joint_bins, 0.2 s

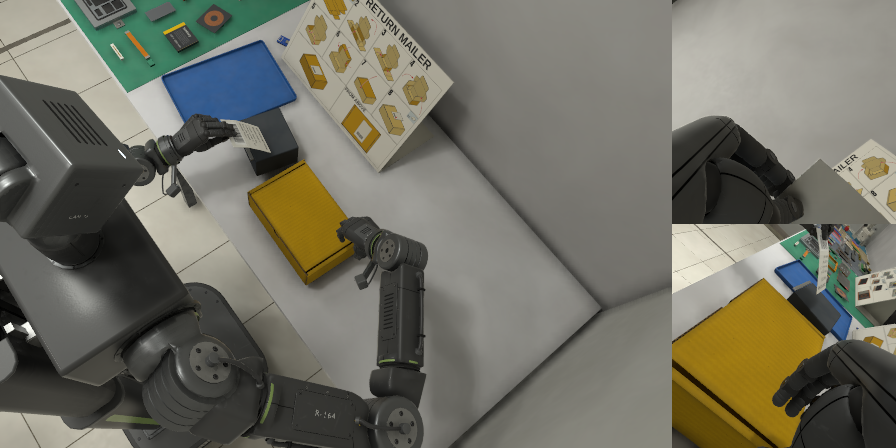R joints 50 48 -67 100 91 -59 -49, 457 -119 879, 0 2 -100, 3 100 2, 33, tips 13 17 104, 17 62 105, 3 62 105, -11 63 102, -23 64 92. L joints -32 48 -22 121 63 44 -37, 387 221 927, 91 -20 -37, -36 8 -93, 0, tips 12 -36 103, 17 -43 105, 7 -43 104, -9 -36 47, -18 -35 43. Torso joints 761. Base. Camera 121 -323 1934, 30 23 -93, 79 -60 11

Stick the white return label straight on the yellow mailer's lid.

128 128 128 128 128 128 128 103 128 128 128 128 128 128 128 128 128 128 128 128 128 128 128 152 152 90 129 154 155 110 0 128 128 128 128 128 128 128 127 129 128 128 128 128 128 128 128 128 128 128
